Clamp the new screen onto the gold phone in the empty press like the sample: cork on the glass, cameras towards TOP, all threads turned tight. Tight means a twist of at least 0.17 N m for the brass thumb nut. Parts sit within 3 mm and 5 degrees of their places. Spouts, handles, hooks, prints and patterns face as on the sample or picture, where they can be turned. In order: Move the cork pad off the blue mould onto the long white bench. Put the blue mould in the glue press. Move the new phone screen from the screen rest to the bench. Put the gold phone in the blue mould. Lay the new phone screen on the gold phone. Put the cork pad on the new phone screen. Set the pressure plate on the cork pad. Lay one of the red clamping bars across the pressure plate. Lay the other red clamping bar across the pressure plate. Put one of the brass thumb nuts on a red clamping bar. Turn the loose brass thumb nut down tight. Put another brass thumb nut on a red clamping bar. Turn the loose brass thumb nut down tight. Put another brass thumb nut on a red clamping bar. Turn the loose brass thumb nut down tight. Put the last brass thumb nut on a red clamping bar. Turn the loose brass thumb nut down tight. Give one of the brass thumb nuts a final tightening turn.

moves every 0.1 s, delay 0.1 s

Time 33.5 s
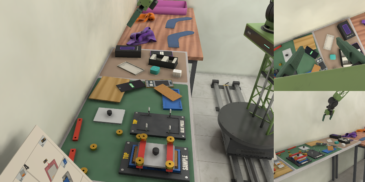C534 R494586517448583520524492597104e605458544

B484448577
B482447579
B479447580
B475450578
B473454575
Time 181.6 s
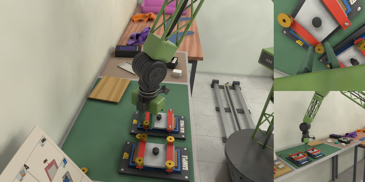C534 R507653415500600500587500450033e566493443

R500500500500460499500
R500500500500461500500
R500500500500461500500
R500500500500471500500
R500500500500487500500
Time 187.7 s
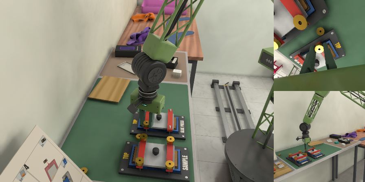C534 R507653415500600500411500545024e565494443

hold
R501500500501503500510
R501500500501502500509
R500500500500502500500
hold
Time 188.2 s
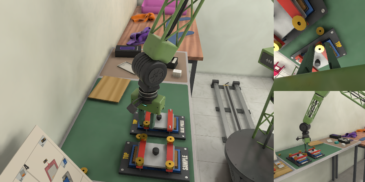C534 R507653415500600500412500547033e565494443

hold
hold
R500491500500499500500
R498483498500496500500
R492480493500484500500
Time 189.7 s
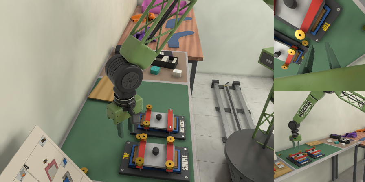C534 R486647397501600500433500426033e561505436

R481505483500463500500
R480504483499463501500
R480503483499464501500
R480503483500464500500
R480504483500464500500
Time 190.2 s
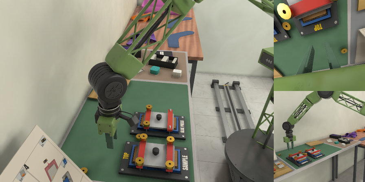C534 R476649389500600500489500401033e557514432

R480504483500464500500
R481504483500464500500
R480504483500463500500
R480505483499463500500
R480504482499464501500
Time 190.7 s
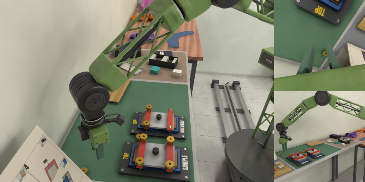C534 R464652378501600500561500421033e552530426

R481504483500465501500
R483506485500468500500
R485509487500472500500
R490510492500482500500
R495510495499491501500
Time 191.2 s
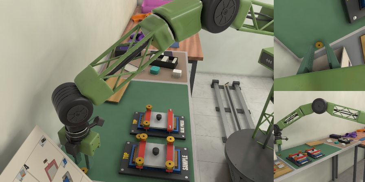C534 R456655371501600501593500464033e548545423

hold
R500502500500499500500
hold
hold
R500507500
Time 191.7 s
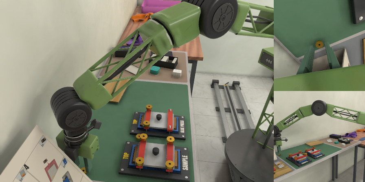C534 R456657371500600500594500467033e547547422

R500513500
R500515500
R500509500
R500506500
R500504500
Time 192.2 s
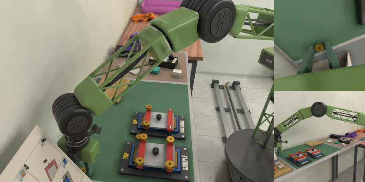C534 R456663370500600500594500467033e547550422

R500502500
R500500500500500500487
hold
hold
hold
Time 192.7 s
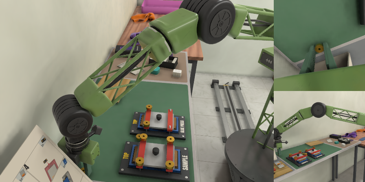C534 R456663371500600500594500467024e547551422

hold
R500500500500500500495
hold
hold
R500491500
R502480501500498500500
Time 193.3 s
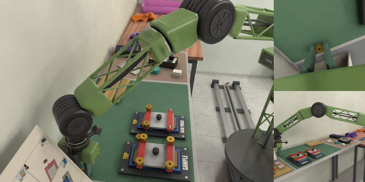C534 R456663371500600500594500467024e547551422

R510469508500492500500
R519466516500486500500
R527472524500479500500
R533485529500474500500
R538495533500471499500
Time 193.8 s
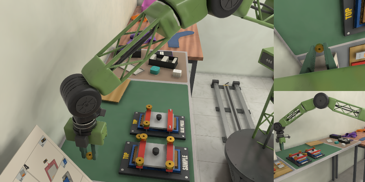C534 R465649379499600500600501492024e554525428

R541496535500469499500
R542497536501467499500
R542498537501467500500
R542498537500467500500
R542498536500467499500
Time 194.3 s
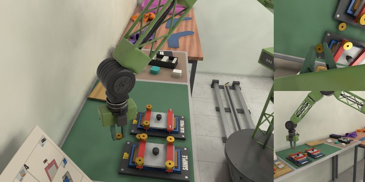C534 R487647398499600500587501550024e562501437

R542498536501467499500
R542498536501467499500
R542497537500467499500
R541498537500467499500
R542499536500467500500
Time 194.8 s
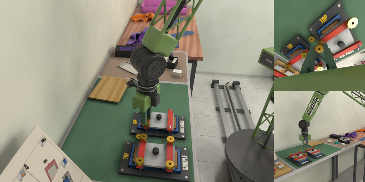C534 R510646418500600500540500591024e570486447

R541499535501467500500
R537500533501470500500
R532503528500475499500
R521505518500484499500
R510507509501492499500
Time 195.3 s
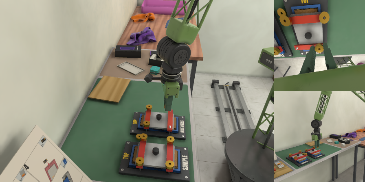C534 R530647435500600500488500599024e574478454

R504506503501496500500
R501502500500499500500
hold
R499500500
hold
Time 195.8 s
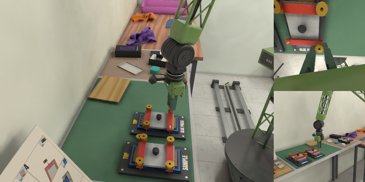C534 R532648436500600500483500598024e574479454

hold
R499504500
R499507500
R499507500
R500504500
R500503500
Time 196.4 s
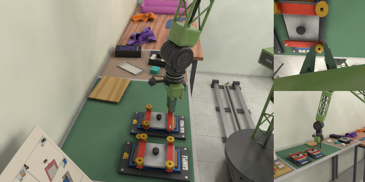C534 R532651436500600500483500599024e572480453

R500503500
R500502500
hold
hold
R500501500500517500500
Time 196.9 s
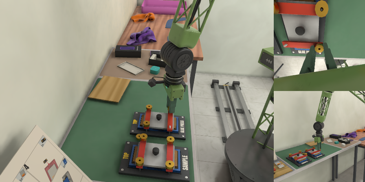C534 R531652436500600500483500599024e572481453

R500501500500534500500
R500501500500540500500
R500501500500541500500
R500501500500541500500
R501501500500541500500
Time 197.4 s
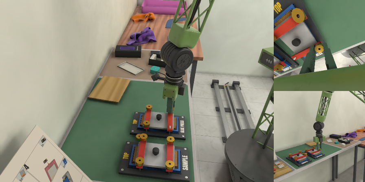C534 R532652436500600500551500586024e572481453

R501501500500541500500
R501501500500541500500
R501501500500541500500
R501501500500541500500
R501501500500541500500
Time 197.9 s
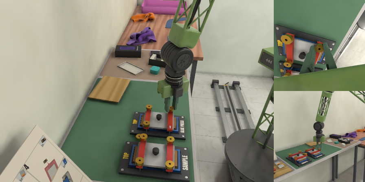C534 R532652436500600500594500533024e572481453

R501501500500541500500
R501501500500541500500
R501500500500541500500
R501500500500541500500
R501500500500541500500
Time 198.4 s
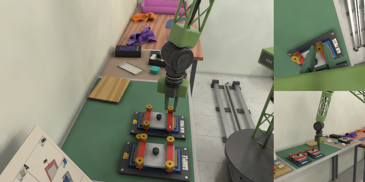C534 R532652436500600500587500451024e572481453

R501500500500541500500
R501500500500541500500
R501500500500541500500
R501500500500540500500
R501500500500540500500
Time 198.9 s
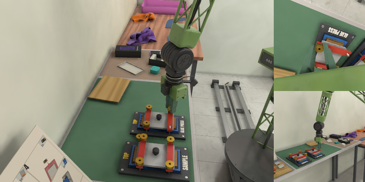C534 R532652436500600500529500404024e572481453

R501500500500541500500
R501500500500541500500
R501500500500541500500
R501500500500541500500
R501500500500541500500
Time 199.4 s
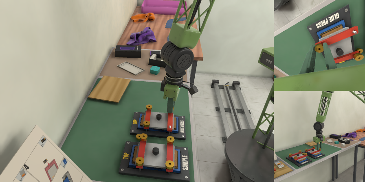C534 R532652436500600500454500411024e572481453

R501500500500541500500
R501500500500541500500
R501500500500541500500
R501500500500541500500
R501499500500541500500
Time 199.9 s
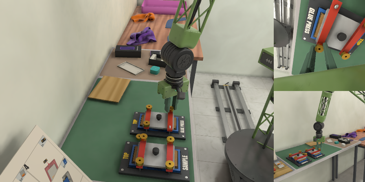C534 R532652436500600500405500469024e572481453

R501499500500541500500
R501499500500541500500
R501499500500541500500
R501499500500540500500
R501499500500540500500
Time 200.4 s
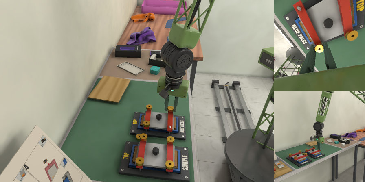C534 R532652436500600500410500543024e572481453

R501499500500541500500
R501499500500536500510
R501499500500521500509
hold
hold
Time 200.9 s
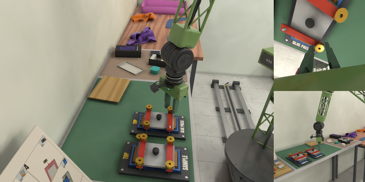C534 R532652436500600500441500581033e572481453

R499500500500495500500
R500500500500480500500
R500500500500466500500
R500500500500460500500
R500500500500459500500
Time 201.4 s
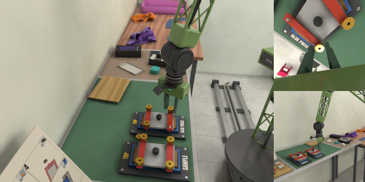C534 R532652436500600500417500555033e572481453

R500500500500460500500
R500500500500460500500
R500500500500460500500
R500500500500460500500
R500500500500460500500
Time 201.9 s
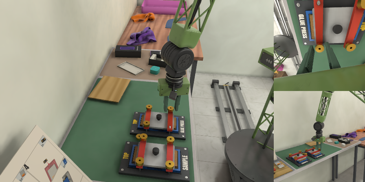C534 R532652436500600500403500475033e572481453

R500500500500460500500
R500500500500460500500
R500500500500460499500
R500500500500460499500
R500500500500460500500
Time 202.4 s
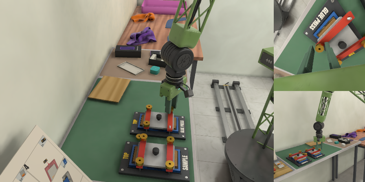C534 R532652436500600500447500415033e572481453

R500500500500460500500
R500500500500460500500
R500500500500460500500
R500500500500460500500
R500500500500460500500
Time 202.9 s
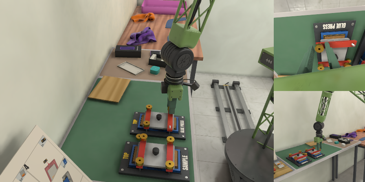C534 R532652436500600500521500402033e572481453

R500500500500460500500
R500500500500460500500
R500500500500460500500
R500500500500460500500
R500500500500460500500
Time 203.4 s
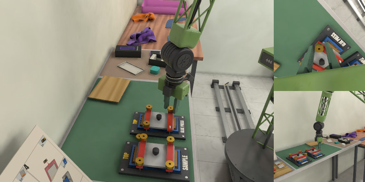C534 R532652436500600500578500437033e572481453

R500500500500460500500
R500500500500460500500
R500500500500460500500
R500500500500460500500
R500500500500460500500
